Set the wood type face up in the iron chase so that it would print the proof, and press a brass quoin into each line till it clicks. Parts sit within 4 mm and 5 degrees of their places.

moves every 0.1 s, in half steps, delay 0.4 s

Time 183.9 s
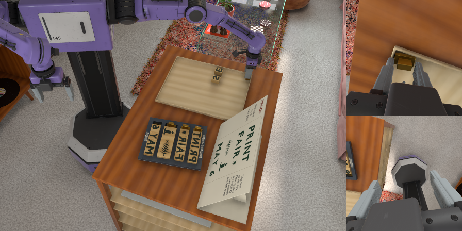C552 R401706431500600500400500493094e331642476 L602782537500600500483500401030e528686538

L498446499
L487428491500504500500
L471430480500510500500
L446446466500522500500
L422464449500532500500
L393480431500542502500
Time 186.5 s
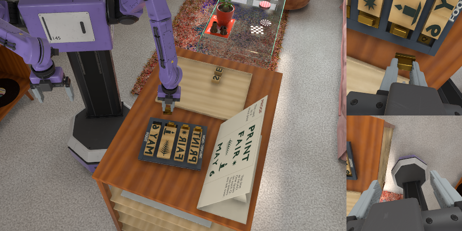C552 R401706431500600500400500493094e331642476 L494768466494600501401493510025e482638496

hold
hold
hold
hold
hold
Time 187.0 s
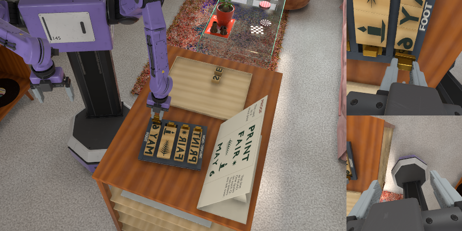C552 R401706431500600500400500493094e331642476 L487772461490599502403489520025e482640493

L501500498
hold
hold
L500498500
hold
hold
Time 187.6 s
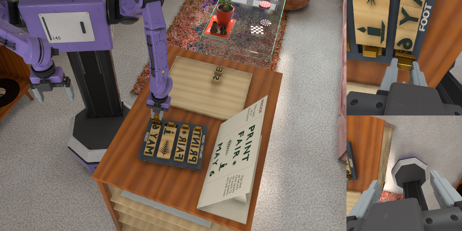C552 R401706431500600500400500493094e331642476 L487772461490599502403489520025e482641493

L500510502
L501520504
L502526501500498500500
L503522497
L503518497500500498500
L503514497499500494500
L500514500497500486500
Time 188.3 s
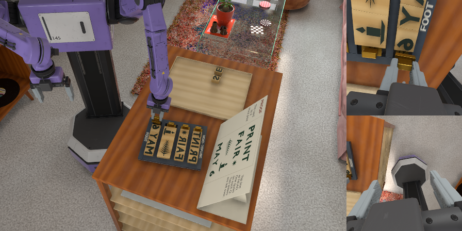C552 R401706431500600500400500493094e331642476 L487774461490599502403489520025e483642492

L497516503495500481500
L497520503496500484500
L499522502
L500518502
L500518502
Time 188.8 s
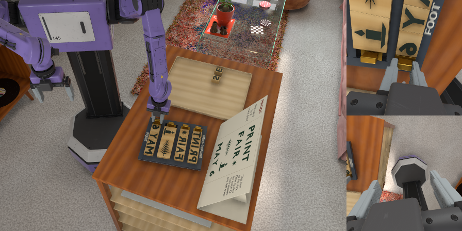C552 R401706431500600500400500493094e331642476 L487779461497600500402497520025e479645487

L500520502
hold
hold
hold
hold
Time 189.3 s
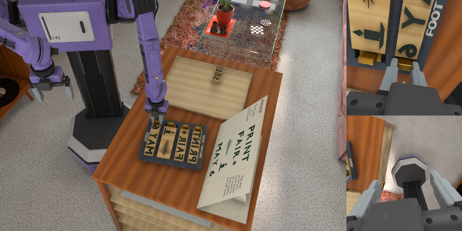C552 R401706432500600500400500493094e331642476 L487780461500600499402500520025e477646485

L500504502
L500494502
hold
L500492502502500500500
hold
hold
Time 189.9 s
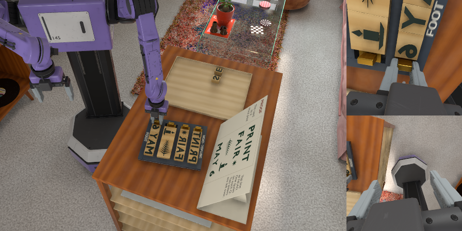C552 R401706431500600500400500493094e331642476 L487781461500600499402500520025e477646485

hold
L500494502500500500510
L500494502500500500509
L499496502
hold
L500490498
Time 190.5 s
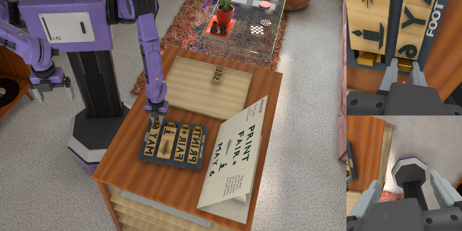C552 R401706431500600500400500493094e331642476 L487780461500600499402500520035e477646486

L500472500
L500458500500500500540
L500456500500500500540
L502452500500500500540
L505438497500500500527
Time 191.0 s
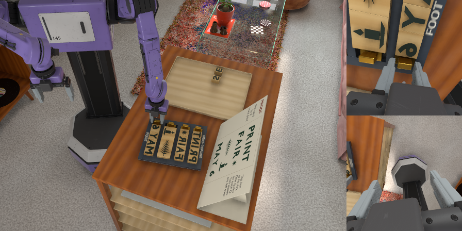C552 R401706431500600500400500493094e331642476 L487778461500600500402500520034e476644487

L514418490
L527398485
L542390477e484454560
L558390467502500500500e492466551
L569402461e505480536
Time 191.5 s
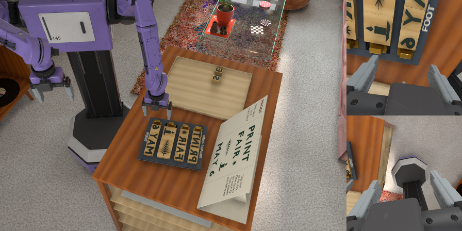C552 R401706431500600500400500493094e331642476 L488765460500600499402500520094e474635495

L576418457
L571440460
L556458468
L537476481
L518488489
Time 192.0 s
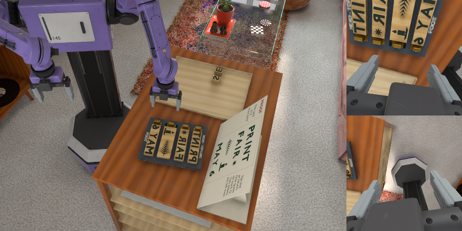C552 R401706431500600500400500493094e331642476 L500743453500600500402500520094e473628505

hold
hold
hold
hold
hold
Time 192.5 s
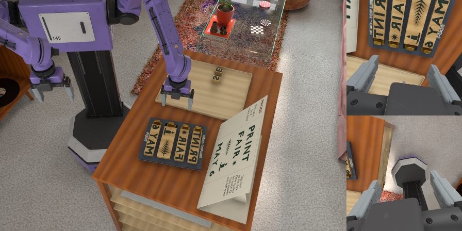C552 R401706431500600500400500493094e331642476 L508737449500600500402500520094e477629505

hold
hold
hold
hold
hold
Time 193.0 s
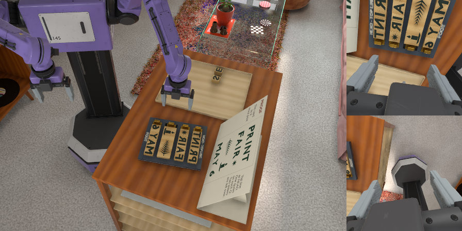C552 R401706431500600500400500493094e331642476 L508737449500600500402500520094e476629505

hold
hold
hold
hold
hold
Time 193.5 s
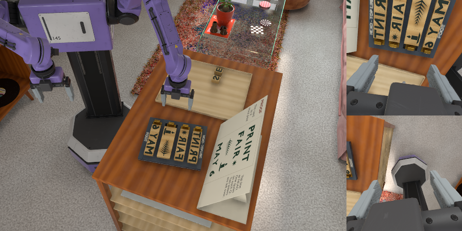C552 R401706431500600500400500493094e331642476 L508737449500600500402500520094e476629505

done
